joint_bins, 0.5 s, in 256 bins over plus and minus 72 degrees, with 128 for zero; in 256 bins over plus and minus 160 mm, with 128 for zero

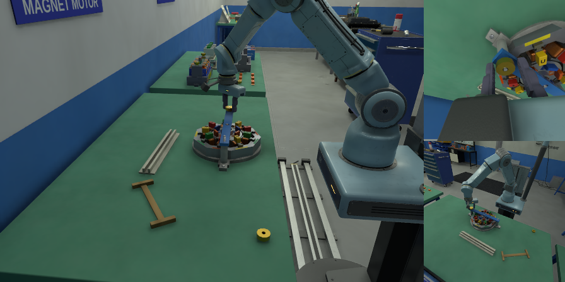R joints 6 39 -30 104 12 52 69, 512 -231 101, 0 0 -100, -74 68 0, 37. Torso joints 543. Base. Camera 450 920 498, 9 -90 -43, -99 -10 1

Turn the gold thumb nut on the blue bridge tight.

146 122 159 131 103 120 44 131 128 128 128 128
